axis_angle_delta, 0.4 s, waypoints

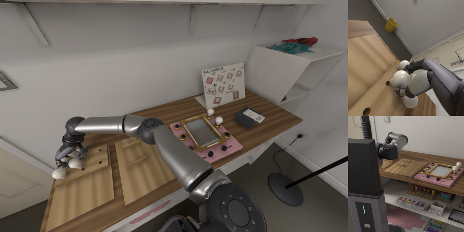R 580 130 102, 0 0 -100, 22 98 0, 39, tips 13 14 104, 20 66 105, 5 66 105, -9 35 47. Base. Head -40 43. Camera 115 -54 602, 56 -47 -68, -64 -76 0

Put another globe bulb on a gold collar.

position: -6.4 -13.8 0.4; rotation: -0.08 0.03 -1.00 3.7; gripper: 2.4; thumb: 0.0 1.6 -0.3; index: -0.1 -0.8 -0.1; middle: 0.0 -0.8 -0.2; ring: 0.0 0.1 0.0
